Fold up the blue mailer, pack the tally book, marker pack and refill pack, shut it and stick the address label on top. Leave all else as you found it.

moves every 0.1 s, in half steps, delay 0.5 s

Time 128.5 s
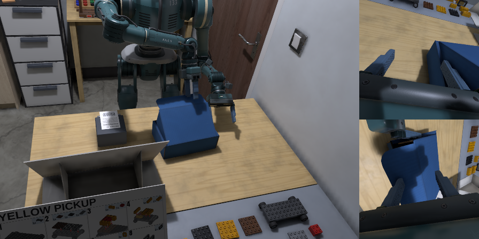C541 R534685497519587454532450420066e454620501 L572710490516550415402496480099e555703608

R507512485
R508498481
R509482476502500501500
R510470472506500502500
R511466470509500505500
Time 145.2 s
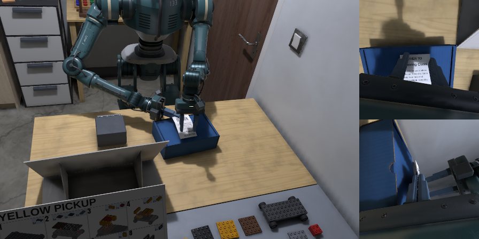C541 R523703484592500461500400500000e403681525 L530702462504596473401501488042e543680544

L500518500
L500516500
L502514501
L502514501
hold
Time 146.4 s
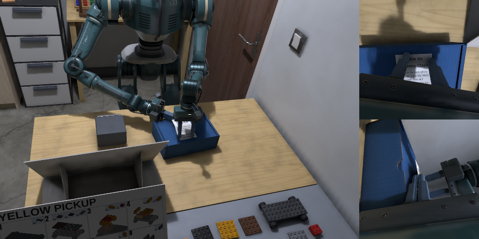C541 R523706483592500461500400500000e405681524 L529711462503597475401500487042e542682545

R455490551
R431482537e430474523
R414476510501500498500
R406474485 L502508501
R402472472 L499500504
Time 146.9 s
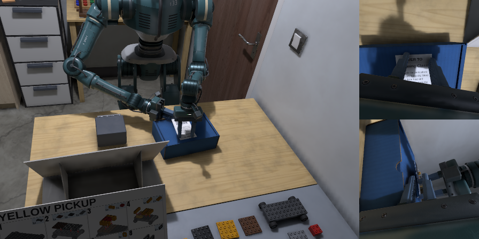C541 R522705485592500461501400501014e403682526 L529711463503597476401500488042e542682545

R403472470 L496492515
R411474474 L486490533
R420476478 L481496549
R439482484 L483510540
R456488487e479462504 L492520522
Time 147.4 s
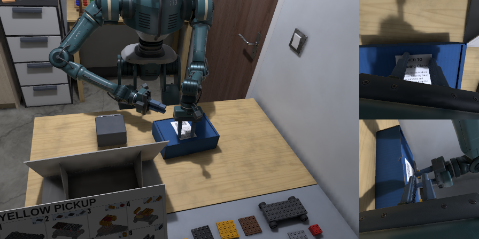C541 R504700492592500461500400500014e386674531 L529711463503597476401500488042e542682546

R478494492 L498516506
R493498496 L499508504
L496500507
L494490513
L486488533
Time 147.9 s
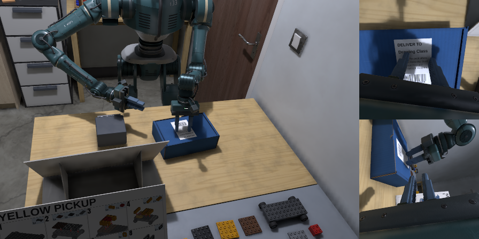C541 R483694486592500461500400500014e372657533 L526710471503597476401500487042e541687551

L481494546
L483512540
L492522522
hold
L500510503
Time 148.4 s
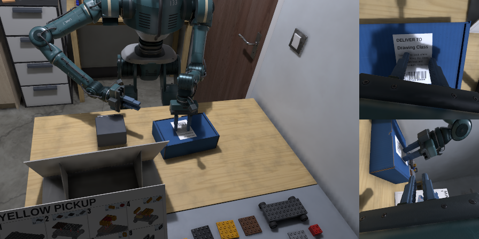C541 R480693485592500461500400500014e371654533 L525711473503597476401500487042e541688552

hold
hold
R501500498500500500540 L502484504494500498518
R501500498500500500540 L507458511486500499500
R500498500500500500540 L529440521478498498500
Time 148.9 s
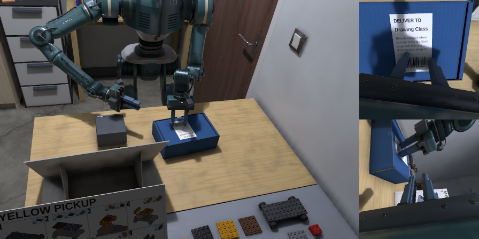C541 R480693485592500461500400500014e371654533 L522711480503597475401500487042e540692558

R499500502500500500534 L553444536477494497500
R500500500 L573456544478492495500
L577466548481492495500
L577472548483492496500
L574476545484492497500
L563480536487494497500
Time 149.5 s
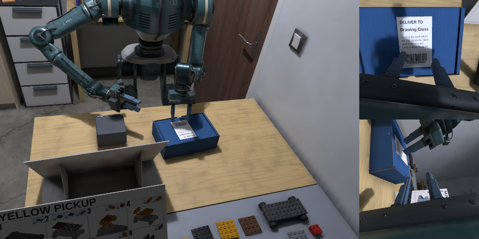C541 R480693485592500461500400500035e371654533 L524704483504594466401500487060e541694561

L547484528490496497500
L526492516
hold
hold
L500500500
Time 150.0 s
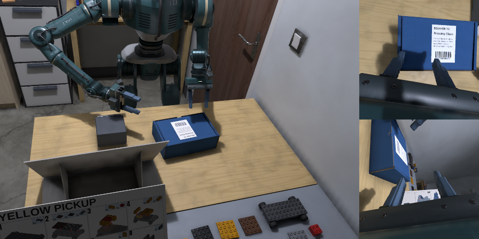C541 R480693485592500461500400500060e371654533 L544695495510586451402500479060e553699574

hold
hold
hold
hold
hold
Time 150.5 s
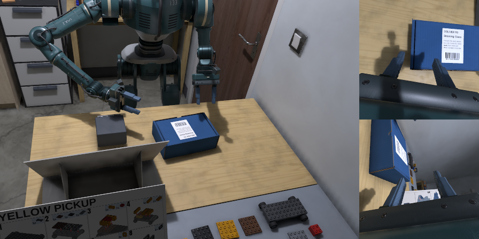C541 R480693485592500461500400500060e371654533 L550693498512584447403500478060e556700579

hold
hold
hold
hold
hold
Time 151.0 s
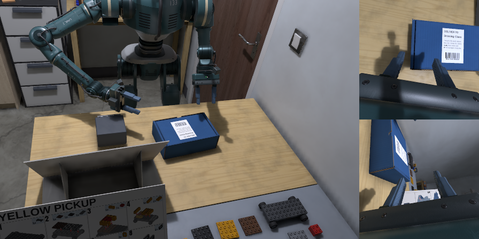C541 R480693485592500461500400500060e371654533 L550693498513584447403500478060e556700579

done
